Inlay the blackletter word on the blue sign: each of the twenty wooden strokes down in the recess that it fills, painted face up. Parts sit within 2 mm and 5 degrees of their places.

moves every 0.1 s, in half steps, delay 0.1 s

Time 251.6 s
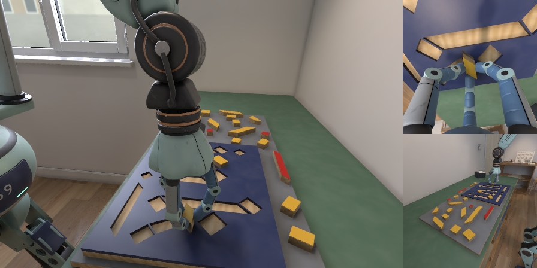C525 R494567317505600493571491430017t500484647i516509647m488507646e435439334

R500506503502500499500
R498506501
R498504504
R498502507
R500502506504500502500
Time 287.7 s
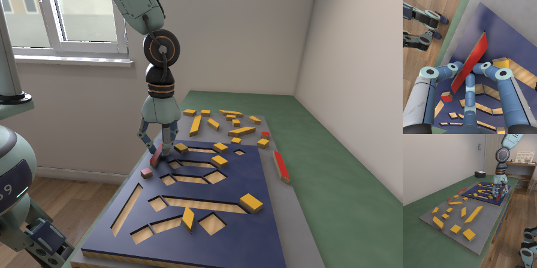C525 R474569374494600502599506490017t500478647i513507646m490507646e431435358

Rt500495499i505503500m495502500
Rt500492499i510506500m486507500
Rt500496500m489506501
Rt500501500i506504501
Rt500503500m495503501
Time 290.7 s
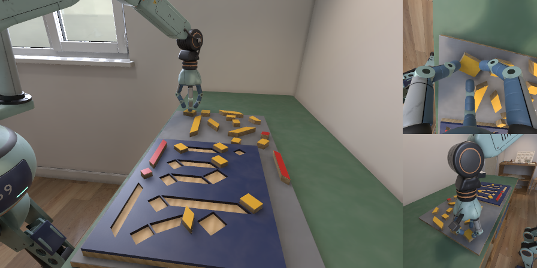C525 R488568464499600500592500460038t500473646i523514647m477514647e434469406

hold
R500504500t500495500i505502500m496502500
R500508500500502500500
R500510500i504502500
R500510500
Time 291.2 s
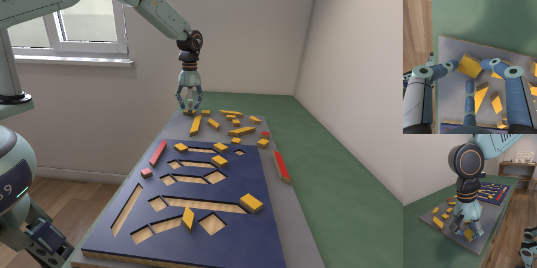C525 R488569464500600500592500460045t500469646i527515647m474515647e434469406

R500512500
R500514500
R500512500
R500508500
R500504500
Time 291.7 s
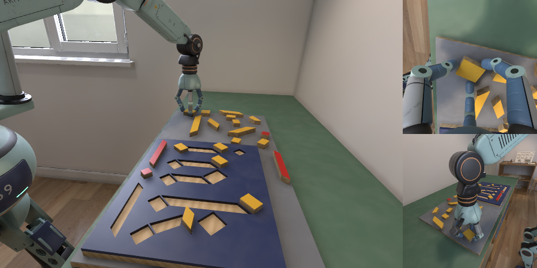C525 R488572464500600500592500460047t500468646i528516647m473516647e435471406

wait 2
Rt500505500i495497500m505497500
hold
Rm505497500
Rt500501500i499499499m502499499
Rt500503499i494497498m506497498
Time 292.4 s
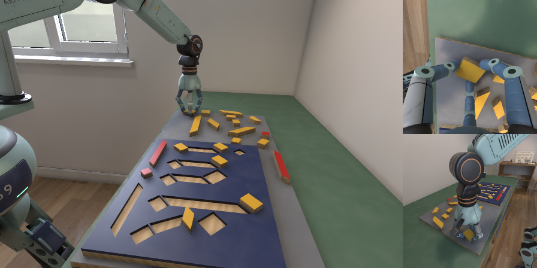C525 R488572464500600500592500460040t500472647i525514647m476514647e435471406

Rm506497497
R500494500t500504499
R499482498
R501468489500498500500
R505456472500492500500i494498498
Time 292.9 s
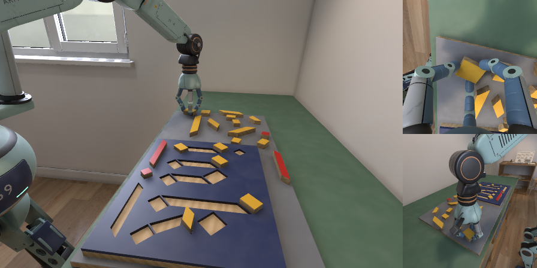C525 R487571464500600500592500460038t500473646i524513647m476513646e435470406

R510462447500486500500t500501499m506499499
R515476419501478502500i493499498
R519492399500472503500i494499498
R521498387500468503500
R522500378500468503500
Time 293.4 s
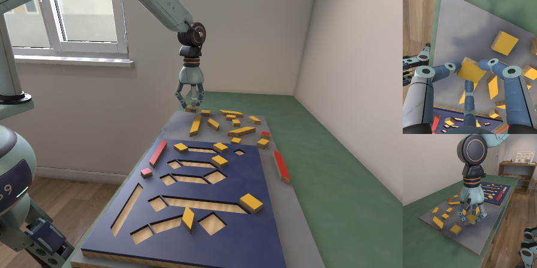C525 R491563444499600501598501478037t500474646i524513647m476512647e436455392

R521500377500468503500
R522500381500468503500m507499498
R522500378500466503500
R522500381500466503500
R522498381500466503500i494500498
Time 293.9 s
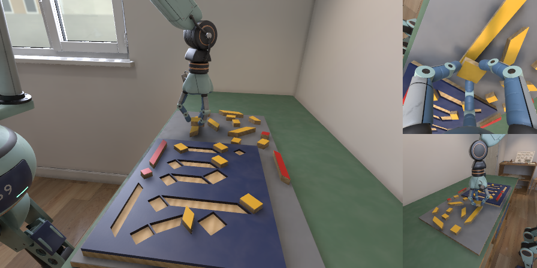C525 R496563413497600502600503507037t500474646i524513646m477512647e438448377

R522500381501468502500
R521500380501468502500m506500498
R522500378500466503500i495498499m505498498
R522500378500466503500
R520500382501468502500
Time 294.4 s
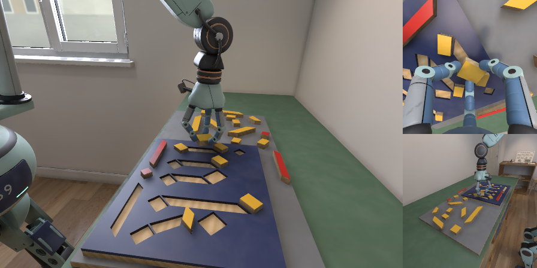C525 R502563380494600502593505538036t500475645i524513646m477512646e441445361

R520500388501468502500
R517504406500474500500
R512510434500482500500
R509514461498488501500m505499499
R504516483
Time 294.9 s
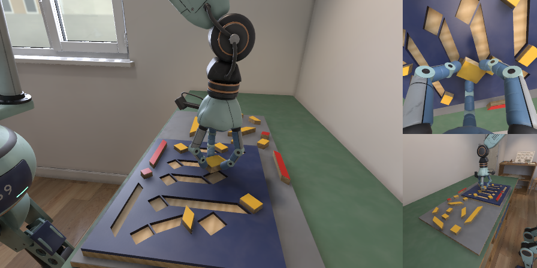C525 R507564353493600503580504560036t500474645i524513647m477512646e444447348

R502510496
R500504500
hold
hold
R498502501503500497500
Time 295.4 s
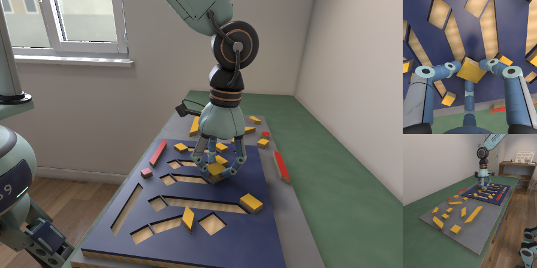C525 R508566351492600502578505562036t500474645i524513647m477512647e445449347

R498504501503500495500
R500504500502500496500
R500502500503500497500m505500498
R500504500
R500504500
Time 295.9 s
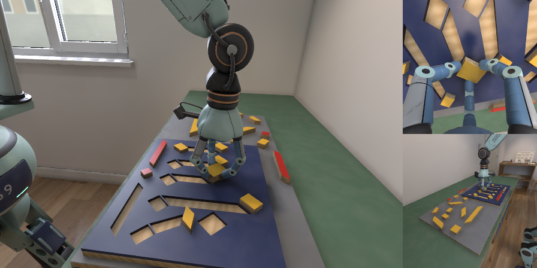C525 R508567351495600504579501562036t500474645i524513647m477512646e444448347

R503504500i494499498
R506502500
R503504500499500496500
R498504501498500491500
R494504502497500490500
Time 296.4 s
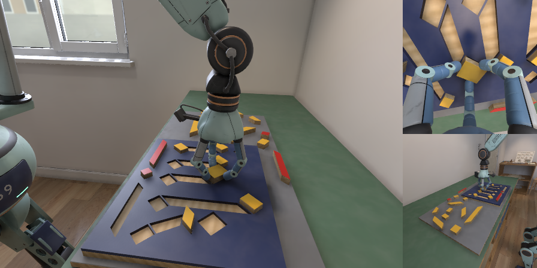C525 R508569351498600503579499562037t500474645i524513647m476512646e444448347

R494504502498500491500
hold
R499502498
hold
hold
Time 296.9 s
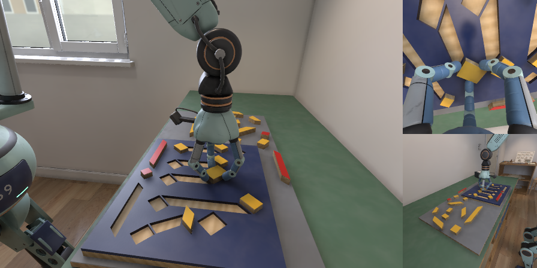C525 R507569351502600502578497562037t500474645i524513646m476512646e443447347

Ri495499499m505500499
Ri498500500m502500500
Rt500499500i501501500m499501500
Rt500496500i503502500m497502500
hold
hold
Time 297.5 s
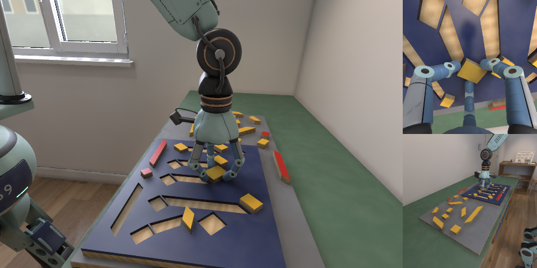C525 R507569351502600502578497562041t500472645i526514647m474513646e443447347

hold
Rt500498501i501501500m499501500
hold
Rt500498501m499501500
R500498500m500501500
R500488500
R500474500
R500460500498500501500
R500456500497500503500
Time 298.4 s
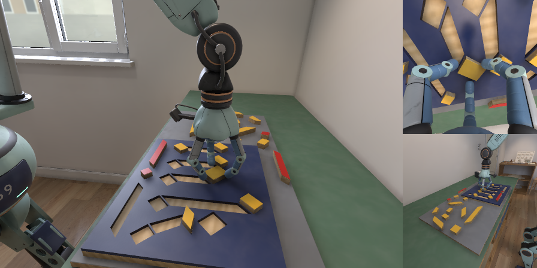C525 R507566351502600502578497562047t500469647i528516647m473516647e442445347

R500470500497500503500
R501486502497500503500
R501496502
hold
hold
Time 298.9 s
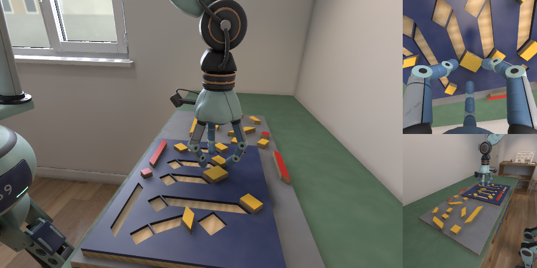C525 R507559351500600500578500562047t500469647i528516647m473516647e439442348

hold
B500501500
B500504501
B501509502
B501514502
B501519502
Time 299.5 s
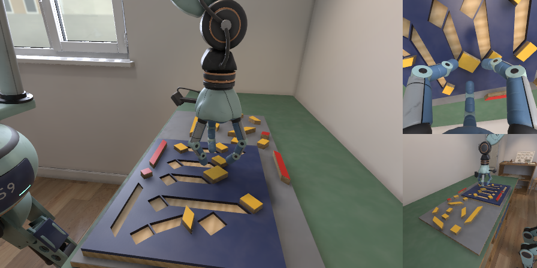C525 R508559354500600500578500562047t500469647i528516647m473516647e440442350

B501523503
B502526504
B502529505
B502532505
B502534506
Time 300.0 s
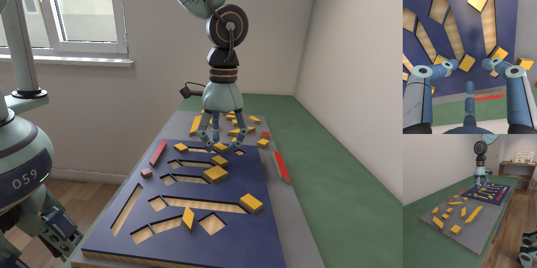C525 R512560371500600500577500564047t500469647i528516647m473516647e444442367

R500500500 B502536506
B502536506
B502537505
B502536505
B503536506
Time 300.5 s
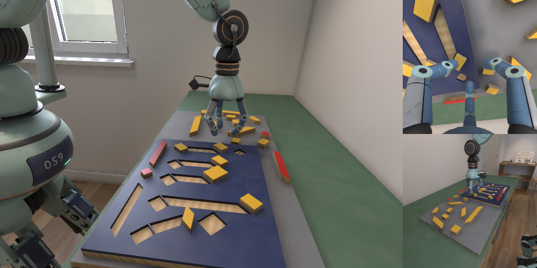C525 R516560392500600500576500565047t500469647i528516647m473516647e448442384

B503534506
B502531505
B501529504
B501525504
B501521503
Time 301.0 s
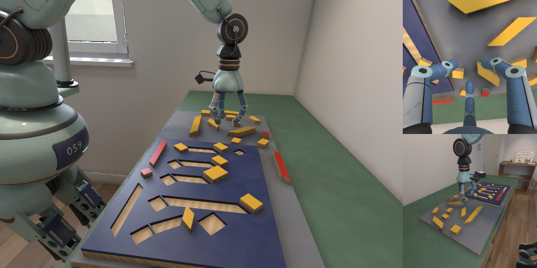C525 R519560413500600500575500567047t500469647i528516647m473516647e452442406

B501517503
B501513502
B501508501
hold
hold
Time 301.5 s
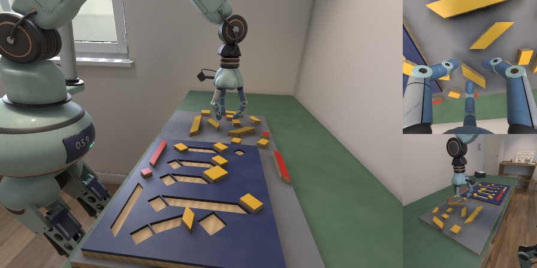C525 R521560420500600500574500567047t500469647i528516647m473516647e453442412

hold
hold
hold
hold
hold
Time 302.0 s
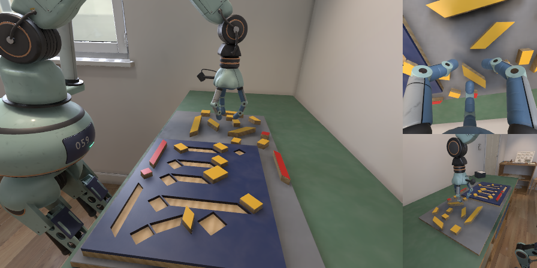C525 R521560419500600500574500567047t500469647i528516647m473516647e453442412

R502500511500496500500i499500500
R507500526500490500500t500504499i494497498m505497499
R510500549500484500500t500501500i499500500m501500500
R516500571500476500500t500504499i495497499m505498499
R520500588500468500500t500500501i501501501m499501501
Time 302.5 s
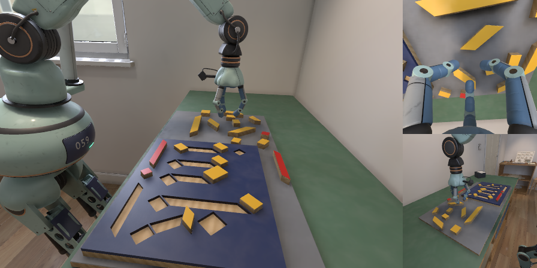C525 R522560427500600500568500574042t500470646i525514646m475514646e454444415

R522500600500464500500
R522502602500464500500
R522506605502464499500t500499500m499500500
R521516592502468499500
R518526579500472500500
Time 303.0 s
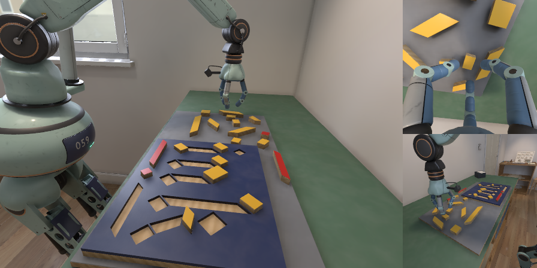C525 R529561457500600500537500593043t500470647i525515647m474515647e459454430

R511528556500480500500
R507522533502488499500
R505510515502494499500
R501502504
hold
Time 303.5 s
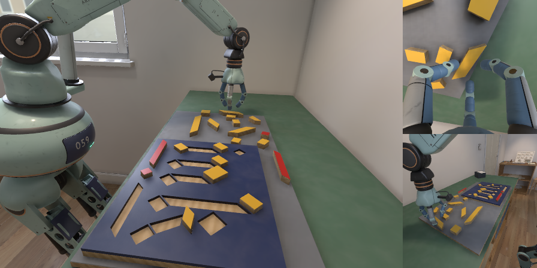C525 R531566465500600500527500596043t500470647i525515647m474515647e461460435

hold
R500512500
R500522500503500500500
R500528500
R500528500
R500520500
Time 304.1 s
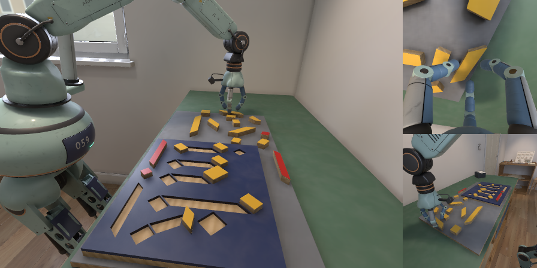C525 R531570465500600501527499596043t500470647i525515647m474515647e462462435

R500510500
hold
hold
hold
Rt500505500i495497500m505497500
hold
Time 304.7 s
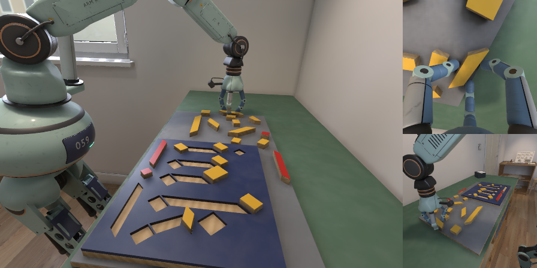C525 R531572465500600501527499596042t500471647i525515647m475514647e463464435

Rt500505500
Rt500505500i495497500m505497500
Rt500501500i495497500m505497500
Ri499499500m505497500
Rm506496499
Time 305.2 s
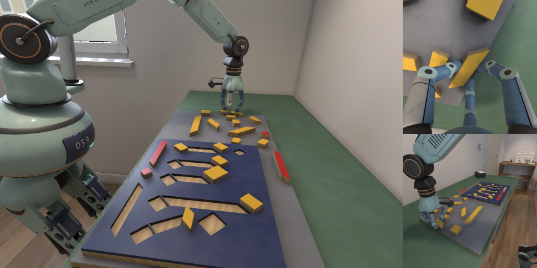C525 R531572465500600501527499596031t500474647i519512647m481512647e463464435

Rt500503499i499498499m502498499
Rt500507498i493495498m504497498
Ri493495497m503497498
R500494500
R502482499i498496498m503496498
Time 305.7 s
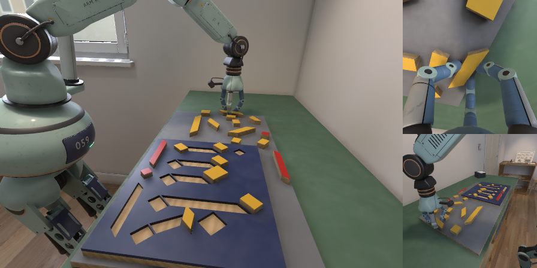C525 R531572465500600501527499596026t500475647i515511646m484511647e463464435

R497468490i500496499
R490456477
R482460455500498500500m501495499
R474476430502496499500
R468492414503496500500
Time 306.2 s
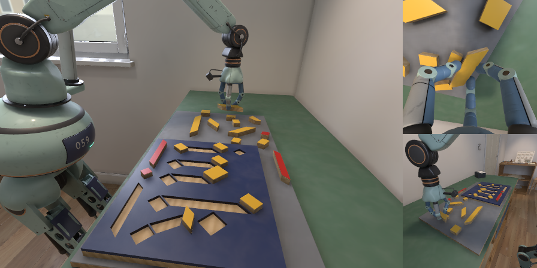C525 R528563458500600501526499597026t500475647i515510646m485511646e459456432

R462496401503496500500
R461500396502494499500
R461500399502494499500
R460500398500494500500
R461500399500494500500
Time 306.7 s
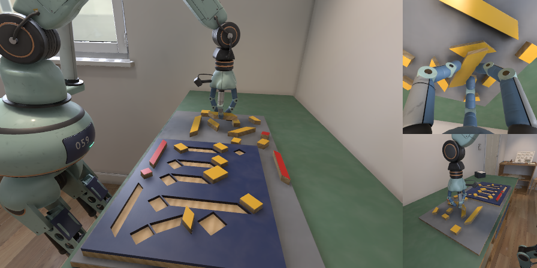C525 R517563431502600504521496598026t500474647i515510646m484510646e453443417

R461500396502494499500
R461500396502494499500
R461500396501496502500
R460500395501496502500
R463500402502494499500
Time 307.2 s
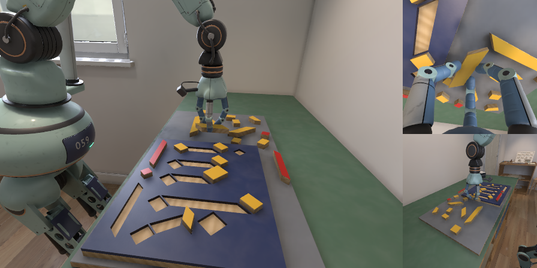C525 R506563400502600507515493599026t500474647i515510646m484510646e446436401

R465500414
R472500434500496500500
R483500456
R492500478
hold
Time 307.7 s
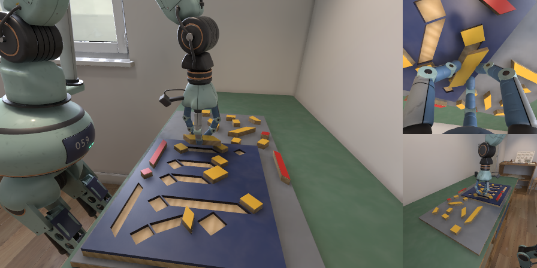C525 R500563384503600508512492599026t500474647i515510646m484510646e443434394

R499500498
hold
hold
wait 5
R503504500
R503508500498498501500
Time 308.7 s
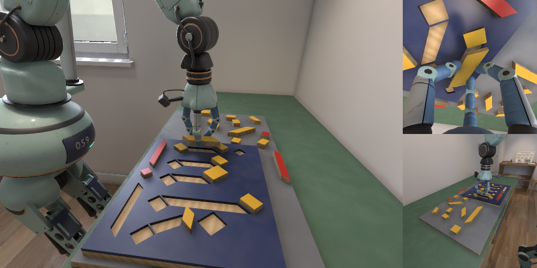C525 R499563383503600507512492599026t500474647i515510646m484510646e443434394

R501514502
R500516500
R500514500
R500510500
R500508500
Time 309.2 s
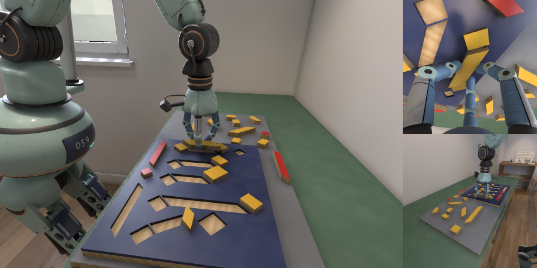C525 R500567384502600507511493599026t500474647i515510646m484510646e445436393

R500508500
R499504498
R497502497498500501500
R499504498494500502500
R501504504488500505500
